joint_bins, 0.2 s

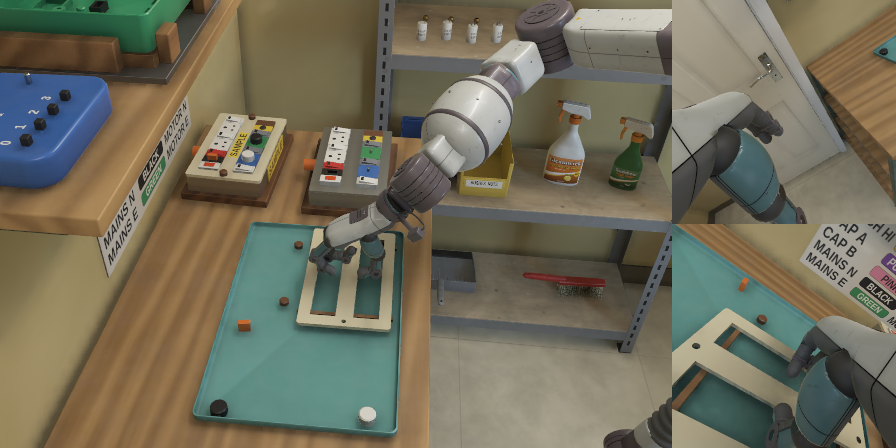R joints 75 51 -92 108 27 -58 76, 677 -189 19, 5 0 -100, 100 2 5, 23, tips 24 28 133, 25 89 135, 9 54 92. L joints -3 54 42 123 64 -91 6, 460 576 290, 0 0 -100, -100 0 0, 119, tips 21 14 152, 30 -130 154, 6 -130 154. Torso joints 553. Base. Camera 580 802 953, 9 -77 -63, -99 -12 1

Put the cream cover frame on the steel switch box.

127 128 128 127 127 129 129 48 128 128 128 128 128 128 128 128 128 128 128 128 128 128 128 128 255 128 128 128 128 128 128 128 128 128 128 128 128 128
